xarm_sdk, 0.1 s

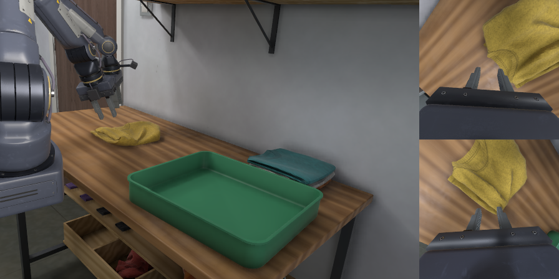R 399 120 108, 39 4 -92, 71 -65 27, 35. L 519 281 106, 21 2 -98, -63 -76 -15, 39. Base. Camera -84 -913 392, 65 70 -30, 75 -66 8
right.set_servo_cartesian([399.2, 119.9, 108.1, 163.5, -16.3, 52.6])
right.set_gripper_position(269)
left.set_servo_cartesian([518.5, 281.1, 105.6, -171.3, -8.2, -40.9])
left.set_gripper_position(302)
base.move(0.0, 0.0, 0.0)

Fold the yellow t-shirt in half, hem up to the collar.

right.set_servo_cartesian([403.8, 133.1, 104.7, 165.1, -19.2, 45.1])
left.set_servo_cartesian([538.4, 272.6, 102.0, -171.9, -9.7, -33.9])
base.move(-0.1, 0.0, 0.0)
